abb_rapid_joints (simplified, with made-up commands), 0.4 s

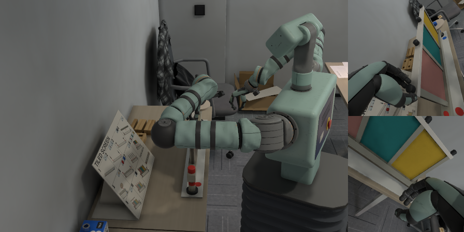R joints 92 103 -123 133 41 -37 85, 363 -357 203, 0 0 -100, 99 12 0, 16, tips 13 26 104, 20 54 105, 5 54 105. L joints 81 47 -62 125 90 -99 100, 404 25 335, 0 0 -100, -90 44 0, 23, tips 12 -25 105, 17 -61 107, 3 -60 107. Torso joints 344. Base. Camera -264 1268 1146, 45 -74 -49, -87 -50 -4
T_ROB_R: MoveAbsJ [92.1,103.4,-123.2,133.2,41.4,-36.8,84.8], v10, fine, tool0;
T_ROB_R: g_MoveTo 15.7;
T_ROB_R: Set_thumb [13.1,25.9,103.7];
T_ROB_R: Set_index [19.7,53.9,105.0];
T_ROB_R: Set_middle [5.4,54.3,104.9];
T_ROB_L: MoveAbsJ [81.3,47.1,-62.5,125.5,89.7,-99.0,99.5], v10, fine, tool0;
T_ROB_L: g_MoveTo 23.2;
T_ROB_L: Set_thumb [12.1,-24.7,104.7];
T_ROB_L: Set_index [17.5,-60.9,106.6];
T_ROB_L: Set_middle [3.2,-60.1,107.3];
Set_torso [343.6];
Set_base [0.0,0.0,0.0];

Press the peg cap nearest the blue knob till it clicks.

T_ROB_R: g_MoveTo 20.5;
T_ROB_R: Set_thumb [13.1,22.5,104.0];
T_ROB_R: Set_index [19.8,55.7,105.1];
T_ROB_R: Set_middle [5.4,56.1,105.0];
T_ROB_L: g_MoveTo 34.5;
T_ROB_L: Set_thumb [13.0,-15.8,104.8];
T_ROB_L: Set_index [19.5,-63.6,105.7];
T_ROB_L: Set_middle [5.3,-63.2,105.5];
Set_base [0.0,0.1,0.0];
